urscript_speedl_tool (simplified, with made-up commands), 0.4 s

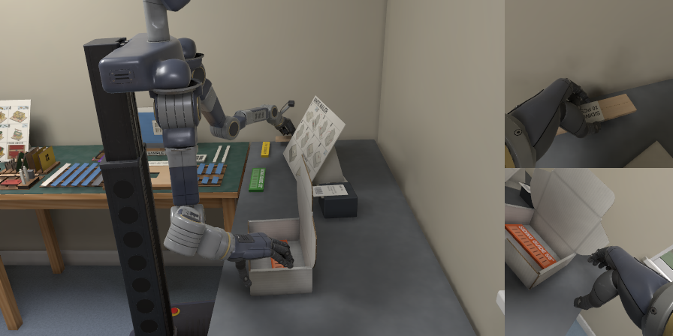R 0 612 817, 31 94 14, 86 -34 37, 83, tips 15 -2 124, 21 96 125, 4 96 125, -12 96 122, -27 93 108. L 177 704 1970, 57 82 -1, -4 2 -100, 28, tips 15 -13 124, 16 -69 125, 6 -44 64, -10 -41 57, -22 -41 52. Base. Camera 749, -2 40 92, 100 5 0

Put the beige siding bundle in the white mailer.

right: speedl(in_tool([0.000, 0.000, 0.000, 0.00, 0.00, 0.00]), a=5)
right: rq_move(33)
right: set_thumb([0.000, 0.000, 0.000])
right: set_index([0.000, 0.000, 0.000])
right: set_middle([0.000, 0.000, 0.000])
right: set_ring([0.000, 0.000, 0.000])
right: set_little([0.000, 0.000, 0.000])
left: speedl(in_tool([-0.060, 0.059, -0.219, 0.00, 0.00, 0.00]), a=5)
left: rq_move(221)
left: set_thumb([0.001, -0.017, -0.003])
left: set_index([0.001, 0.016, -0.005])
left: set_middle([0.000, -0.003, -0.002])
left: set_ring([-0.001, -0.006, -0.003])
left: set_little([-0.001, -0.002, -0.003])
set_base([0.000, 0.000, 0.000])
